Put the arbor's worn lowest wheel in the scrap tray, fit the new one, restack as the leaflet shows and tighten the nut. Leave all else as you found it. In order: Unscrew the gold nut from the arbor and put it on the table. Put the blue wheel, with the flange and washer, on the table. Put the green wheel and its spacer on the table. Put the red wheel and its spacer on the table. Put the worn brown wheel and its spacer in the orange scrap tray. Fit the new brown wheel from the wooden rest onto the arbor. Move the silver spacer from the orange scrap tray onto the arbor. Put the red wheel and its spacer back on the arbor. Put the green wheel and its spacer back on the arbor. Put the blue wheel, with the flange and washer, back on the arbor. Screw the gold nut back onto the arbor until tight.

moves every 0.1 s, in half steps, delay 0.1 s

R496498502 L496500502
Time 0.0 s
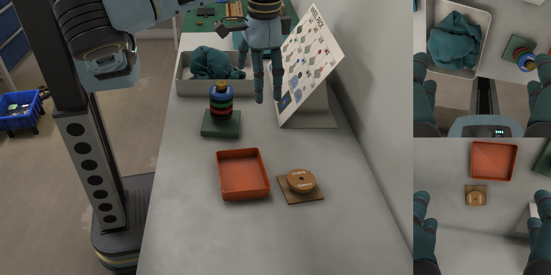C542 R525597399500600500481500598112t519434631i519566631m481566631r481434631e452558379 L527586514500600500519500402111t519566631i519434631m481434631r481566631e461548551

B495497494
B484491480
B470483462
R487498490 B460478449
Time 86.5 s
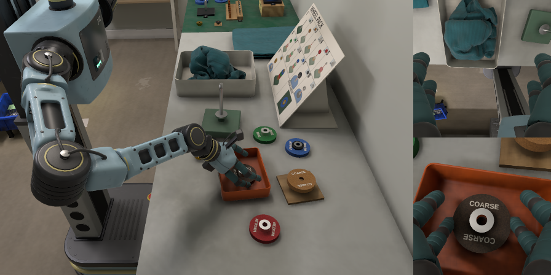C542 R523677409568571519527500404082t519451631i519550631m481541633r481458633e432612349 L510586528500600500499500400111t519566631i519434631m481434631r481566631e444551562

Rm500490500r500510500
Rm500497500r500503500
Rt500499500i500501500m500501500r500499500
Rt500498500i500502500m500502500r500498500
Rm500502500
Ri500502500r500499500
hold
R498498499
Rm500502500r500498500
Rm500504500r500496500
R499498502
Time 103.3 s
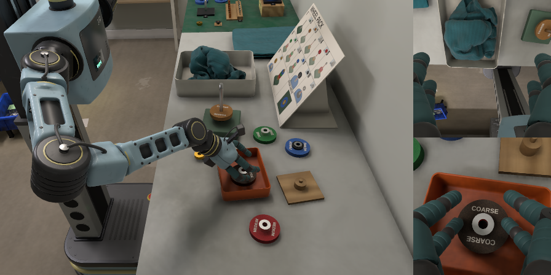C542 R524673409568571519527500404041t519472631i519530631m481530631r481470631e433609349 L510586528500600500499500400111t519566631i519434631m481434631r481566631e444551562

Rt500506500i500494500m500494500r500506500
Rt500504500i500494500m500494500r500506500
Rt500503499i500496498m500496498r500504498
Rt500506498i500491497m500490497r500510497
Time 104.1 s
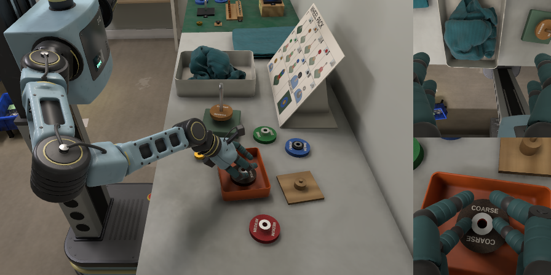C542 R523673409568571519527500404017t519483631i519516631m481520632r481480632e433609349 L510586528500600500499500400111t519566631i519434631m481434631r481566631e444551562

R497458508r500505499
R492434527500504500500m500495499
R487420550500506500500r500506499
R481412574500510500500e537482514
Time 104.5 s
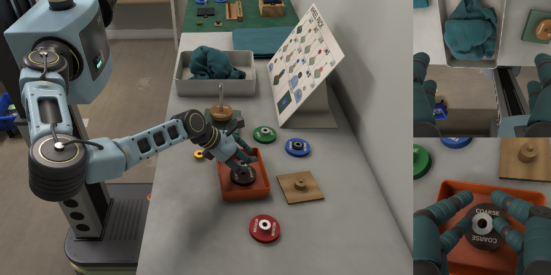C542 R523666411568571518526500403018t519483631i519517631m481520632r481480632e433608349 L510586528500600500499500400111t519566631i519434631m481434631r481566631e444551562

R477412589500512500500m500494499r500506498
R476414597498514499500m500494498r500506498
R473418603500514500500m500493498r500507498
R474422606500516500500r500507498
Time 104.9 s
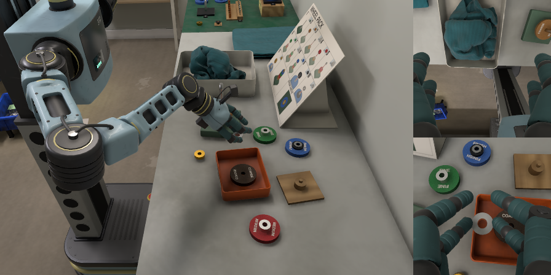C542 R519651426569571513519500402018t519483631i519517631m481520632r481481632e440605352 L510586528500600500499500400111t519566631i519434631m481434631r481566631e444552562

R473424608500516500500m500493498
R472428612500516500500r500508497e597472590
R472434612500516500500m500492498
R471440614500516500500m500492497
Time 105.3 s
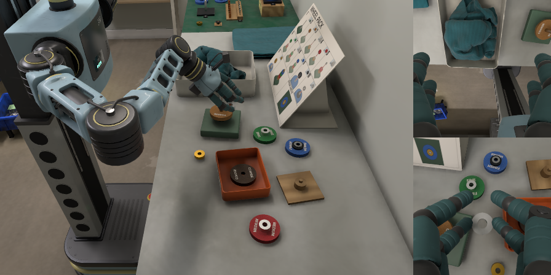C542 R515639444570571507509500400018t519483631i519517631m481519632r481481632e456602364 L510586528500600500499500400111t519566631i519434631m481434631r481566631e444552562

R471446609500516500500r500508497
R472462595500514497500m500491497r500509497
R478480574500510497500
R485504546501506498500m500491497
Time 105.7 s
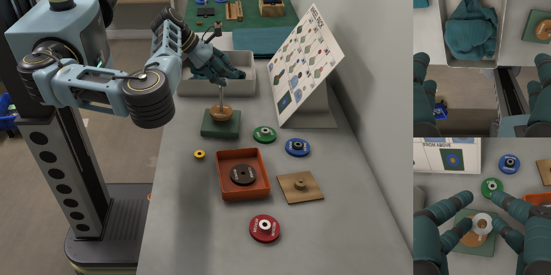C542 R511631462571571500500500400018t519483631i519517631m481519631r481481631e469597384 L510586528500600500499500400111t519566631i519434631m481434631r481566631e444552562

R493520522r500510497
R495520506m500490497
R497512500500500500500
Rr500511497
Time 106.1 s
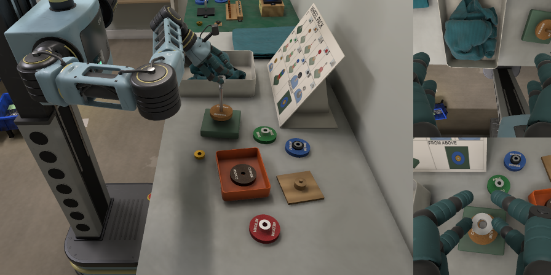C542 R510633466571571499498500400018t519483631i519517631m481519631r481481631e472598391 L510586528500600500499500400111t519566631i519434631m481434631r481566631e444552562

hold
Rm500489497r500511496
hold
Rr500512496
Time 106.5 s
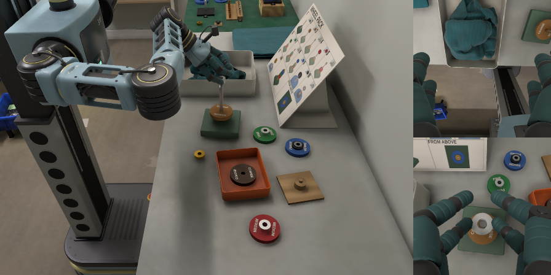C542 R510633466571571499498500400018t519483631i519517631m481519631r481481631e472598391 L510586528500600500499500400111t519566631i519434631m481434631r481566631e444552562

hold
R498500496m500488496
Rr500512496
hold
Rm500487496r500513496
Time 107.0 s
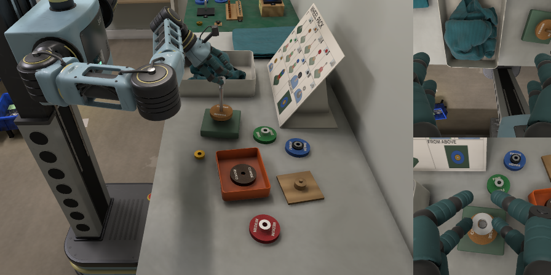C542 R510633466571571499498500400018t519483631i519517631m481519631r481481631e472598391 L510586528500600500499500400111t519566631i519434631m481434631r481566631e444552562

hold
hold
hold
R498502499
R498504499m500486495r500514495
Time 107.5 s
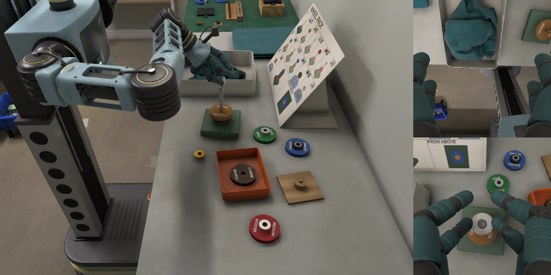C542 R510633466571571499498500400018t519483631i519517631m481519631r481481631e472598391 L510586528500600500499500400111t519566631i519434631m481434631r481566631e444552562

R498508499
R498510499
R498510499r500515495
R498510499
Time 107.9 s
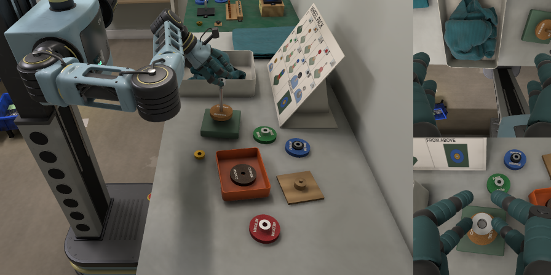C542 R510635466571571499498500400018t519483631i519517631m481519631r481481631e472599390 L510586528500600500499500400111t519566631i519434631m481434631r481566631e444552562

R498510499
R497512498m500485495
R497512498r500516495
R498512499
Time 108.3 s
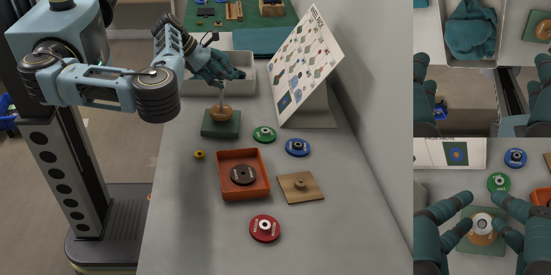C542 R510637466571571499498500400018t519483631i519517631m481519631r481481631e472600390 L510586528500600500499500400111t519566631i519434631m481434631r481566631e444552562

R497512500r500516494
R497510500
hold
Rr500517494
